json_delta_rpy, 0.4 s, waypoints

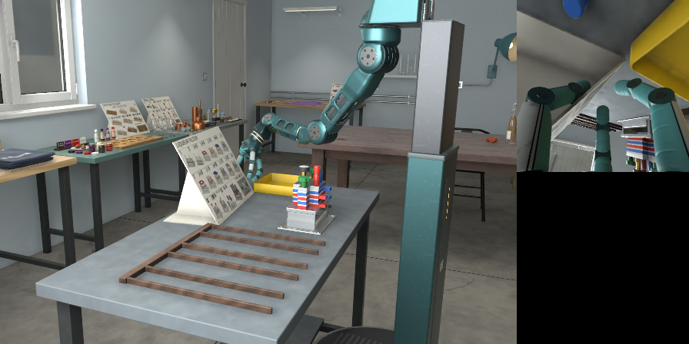R 569 0 872, -18 50 -85, -98 -19 9, 36, tips 0 -27 153, 23 13 153, -22 13 153. Base. Camera -424 1592 1316, 50 -84 -22, -86 -51 1

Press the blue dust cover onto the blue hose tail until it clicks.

{"arm": {"position": {"x": -22.9, "y": -8.4, "z": -0.1}, "rotation": {"roll": -0.3, "pitch": 0.1, "yaw": 0.1}, "thumb": {"thumb_x": 0.0, "thumb_y": -0.5, "thumb_z": -0.6}, "index": {"index_x": 0.5, "index_y": -0.2, "index_z": 0.1}, "middle": {"middle_x": -0.1, "middle_y": 0.6, "middle_z": 0.1}}}
